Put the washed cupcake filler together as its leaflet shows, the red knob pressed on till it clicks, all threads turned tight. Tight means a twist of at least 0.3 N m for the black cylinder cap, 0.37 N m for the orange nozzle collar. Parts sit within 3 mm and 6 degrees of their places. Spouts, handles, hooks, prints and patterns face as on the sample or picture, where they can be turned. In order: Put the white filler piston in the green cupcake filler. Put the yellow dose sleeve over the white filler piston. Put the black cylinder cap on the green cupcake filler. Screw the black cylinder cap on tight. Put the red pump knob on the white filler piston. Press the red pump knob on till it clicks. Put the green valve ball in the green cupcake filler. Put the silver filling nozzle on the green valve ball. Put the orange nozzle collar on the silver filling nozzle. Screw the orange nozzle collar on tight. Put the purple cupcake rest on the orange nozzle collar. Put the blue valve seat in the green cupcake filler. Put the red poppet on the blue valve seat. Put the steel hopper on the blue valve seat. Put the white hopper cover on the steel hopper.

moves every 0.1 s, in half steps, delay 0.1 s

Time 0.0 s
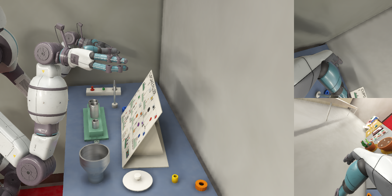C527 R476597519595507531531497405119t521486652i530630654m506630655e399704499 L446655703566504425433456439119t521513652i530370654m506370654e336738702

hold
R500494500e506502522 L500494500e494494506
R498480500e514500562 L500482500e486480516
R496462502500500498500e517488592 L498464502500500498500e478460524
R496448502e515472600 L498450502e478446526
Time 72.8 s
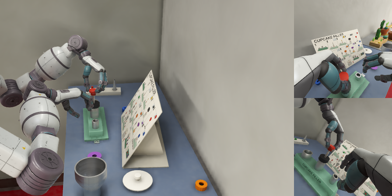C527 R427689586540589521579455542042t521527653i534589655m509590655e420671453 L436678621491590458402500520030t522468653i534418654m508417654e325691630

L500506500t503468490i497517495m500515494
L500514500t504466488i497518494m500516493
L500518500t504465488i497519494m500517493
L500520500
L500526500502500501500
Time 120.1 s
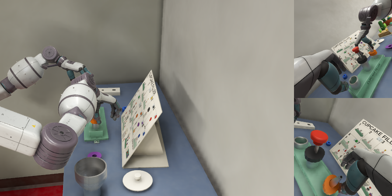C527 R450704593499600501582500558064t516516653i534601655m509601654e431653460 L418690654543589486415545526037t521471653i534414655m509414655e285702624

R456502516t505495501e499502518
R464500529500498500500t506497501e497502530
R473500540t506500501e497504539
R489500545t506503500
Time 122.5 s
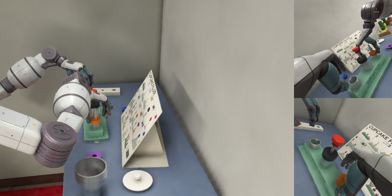C527 R442705601500600501578500563073t522507653i534601655m509601654e430653468 L418690654543589487415545526037t521471653i534414655m509414655e285702624

R531502535t501510500
R542502521500498500500t499510500
R550500507t497509500
R550500488t495506500e508486488
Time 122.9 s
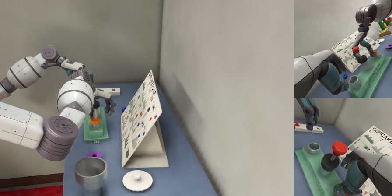C527 R449705608499600500578501563063t528517654i534601655m509601654e430652474 L418690655543589487415545526037t521471653i534414655m509414655e285702624

R545502470t493503499e509488469
R530502457t492499499e510492455
R511504449502496501500t492495500
R492502450t493491500
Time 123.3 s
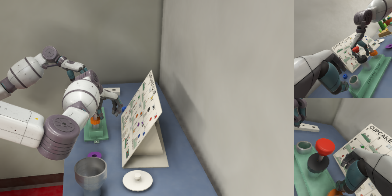C527 R456705602499600501578500563055t523525652i534601655m509601654e432650467 L418690655543589486415545526037t521471653i534414655m509414655e285702624

R476502455t496489500
R462502468500498500500t499489500
R456502480t502490501
R452500498t504492501
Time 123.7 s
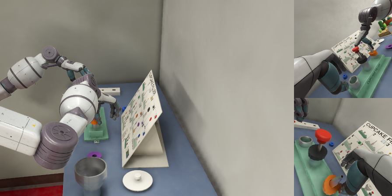C527 R450705594499600501576500565065t515515652i534601655m509601654e431652459 L418690654543589486415545526037t521471653i534414655m509414655e285702624

R455502511498498499500t505495501
R461502524t506498500e499502525
R472500536t506501500e500498535
R483500535t506503500
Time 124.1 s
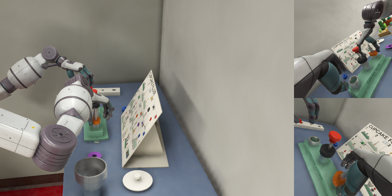C527 R443705596500600501576500565072t518509653i534601655m509601654e431653463 L418690654543589487415545526037t521471653i534414655m509414655e285702624

R492500520t505506501
Rt504507501
Rt502508500
Rt501508500
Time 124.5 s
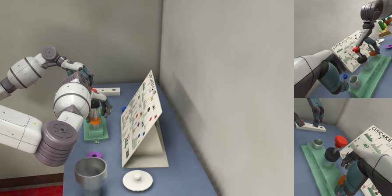C527 R442705600499600500576500565069t524511654i534601655m509601654e431653466 L418690654543589487415545526037t521471653i534414655m509414655e285702624

hold
R505500512500498500500t499507500
R510502528t498508500
R520502537t497508499
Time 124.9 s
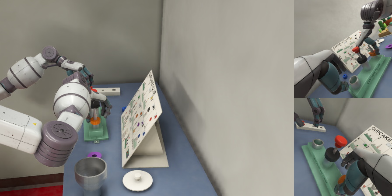C527 R442705602499600500575500566069t524511654i534601655m509601654e431653468 L418689654543589487415545526037t521471653i534414655m509414655e285702624

R533502535t497510499
R547500525500498500500t497512499
R553500510t495511499e506484506
R553500489t493508499
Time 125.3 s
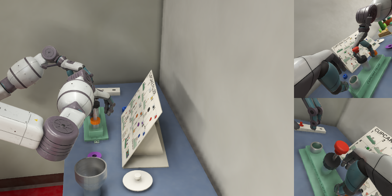C527 R449705608499600500575501566060t526521653i534601655m509601654e431651473 L418690655543589487415545526037t521471653i534414655m509414655e285702624

R547502470502498499500t492502500
R530502457t494498500
R511502451500496500500t496494500
R491500453t499493500
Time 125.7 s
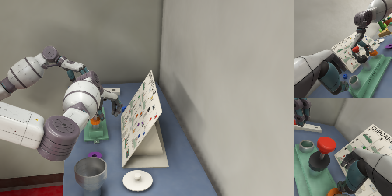C527 R456706601499600501574500567056t518524652i534601655m509601654e432650466 L418690654543589486415545526037t521471653i534414655m509414655e286702624

R477502460500498500500t501491501
R465502471t502490501e500502466
R458500481t504491501
R452500498500498500500t505491501
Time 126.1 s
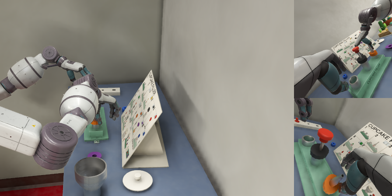C527 R450706594499600501573500568064t516517653i534601655m509601654e432651459 L418690654543589486415545526037t521471653i534414655m509414655e285702624

R455500511t507494501
R457498510t507497500
R462496495t507501500
R474496484t502503500
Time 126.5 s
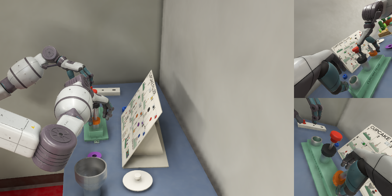C527 R442705595499600501573500569069t522511653i534601655m509601654e431653459 L418690655543589487415545526037t521471653i534414655m509414655e285702624

Rt499504500
hold
Rt498502500
Rt499501500
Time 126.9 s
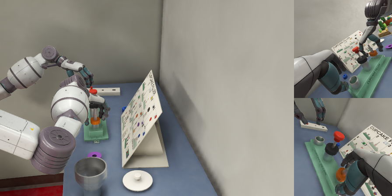C527 R440705593499600501573500568066t522515653i534601655m509601654e431653458 L418690654543589487415545526037t521471653i534414655m509414655e285702624

hold
hold
Rt500504500i500496500m500496500
Rt500505500i500495500m500495500
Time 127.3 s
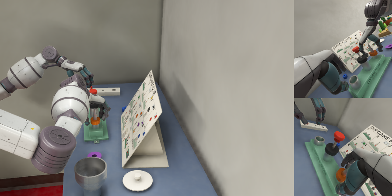C527 R440705593499600501573500568064t522516653i534600655m509600654e431653458 L418690654543589487415545526037t521471653i534414655m509414655e285702624

Ri500495500m500495500
Rt500504500i500495500m500495500
Rt500504500i500495500m500495500
Rt500504500i500495500m500495500
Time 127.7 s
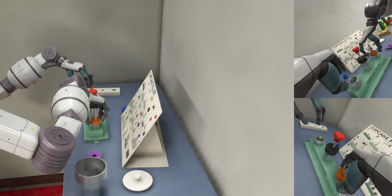C527 R440705593499600501573500568052t522521653i534593655m509593654e431653458 L418690655543589487415545526037t521471653i534414655m509414655e285702624

Rt499504500i500495500m500495500
Rt499504500i500495500m500495500
Rt500504500i500499500m500495500
Rt500505500m500501500
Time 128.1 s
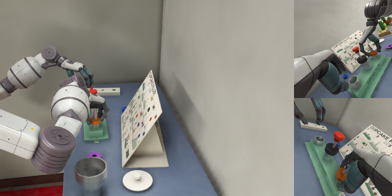C527 R440705593499600501573500568043t521526654i534590655m509589655e431653458 L418690655543589487415545526037t521471653i534414655m509414655e285702624

Rt500501500i500498500m500499500
Rt501514497i499491498m500492497
Rt502527493i498484496m499485495
Rt503535489i498480495m499481493
R498500499500520500500
R498500499500552500500t504535489i498480495m499482494e490520541
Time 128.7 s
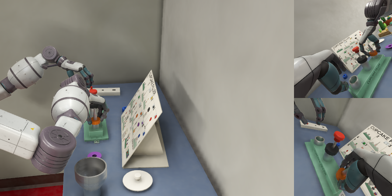C527 R440705593499600501576500566038t521529653i535588654m509587654e430654459 L418690654543589487415545526037t521471653i534414655m509414655e285702624

R498500499499576502500i497480495
R498500501498586501500t505534489
R498500499498580499500e474532580
R498500499496570499500
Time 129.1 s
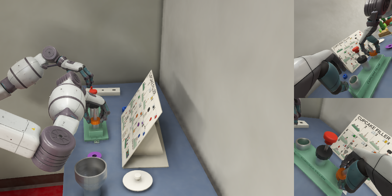C527 R440705593498600502597501524038t518529653i534587655m509588654e426661472 L418690655543589487415545526037t521471653i534414655m509414655e285702624

R499500498498548499500
hold
R500500494498508499500t512535489i497483495m499480493
hold
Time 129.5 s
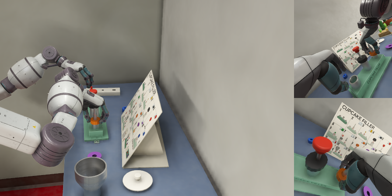C527 R440705594499600502600501499038t515529653i535586654m509589655e424663478 L418690655543589486415545526037t521471653i534414655m509414655e285702624

Rt514535489
Rt510525494i497488497m499485496
R499500496499494502500t502508499i499496499m500496499
R499500496499486502500t499500500i500501500m499500500
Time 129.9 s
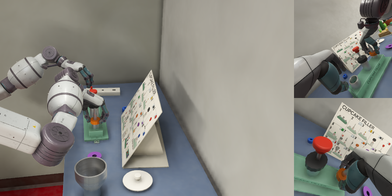C527 R440705594499600501600501499039t516528653i535586654m510589655e424662478 L418690655543589486415545526037t521471653i534414655m509414655e285702624

R500500494500480500500t499500500m500501500e511488476
R499500496500480500500t499500500
Rt500499500i499500500m500501500
Rt500497500i500502500m500503500
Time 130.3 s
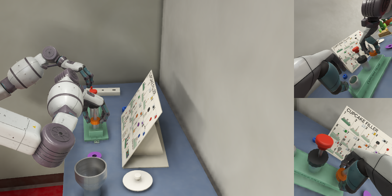C527 R440705593499600501599501513042t515526653i535589655m510590655e426660474 L418690654543589487415545526037t521471653i534414655m509414655e285702624

R498500499500500500500t502493500i499506500m500506500
Rt504491500i499511500m500509500
Rt505491500i499511499m499509499
Rt504501500i499501500m499501500
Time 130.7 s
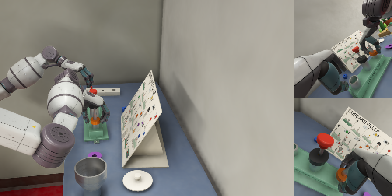C527 R440705593499600501599501513058t518519653i534597655m510598655e426661474 L418690655543589487415545526037t521471653i534414655m509414655e285702624

R502486501t502500500i499499500m500499500
R500460500t501498500i500501500m500502500
R501432496502500499500t501492500i500507500m500507500
R499416489504498495500t501490500i500509500m500510500e519466491
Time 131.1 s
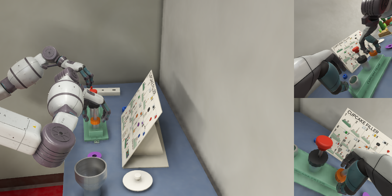C527 R440698593499600501599500513065t521516653i534601654m509602655e427658474 L418690655543589487415545526037t521471653i534414655m509414655e285702624

R502432467510500486500m500506500e519474460
R504462439517500478500e511494416
R503502409523500473500e496518377
R505518393523500473500e485524357
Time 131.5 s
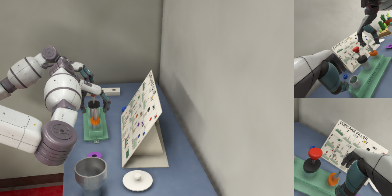C527 R441689585510599510598489513078t521509653i534607655m509608655e429656460 L418690655543589486415545526037t521471653i534414655m509414655e285702624

R507528387518500481500e479516356
R509538388509500490500e474508365
R511546395498498501500e477498382
R514550400488500513500e481488404
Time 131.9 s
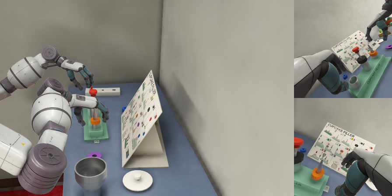C527 R443695561521596519596476512079t521508653i534607655m509608655e425658433 L418690654543589486415546526037t521471653i534414655m509414655e285702624

R514556412481500521500e488484429
R513558429477500527500e493484454
R510554453479500527500e499490481
R508544475483500522500
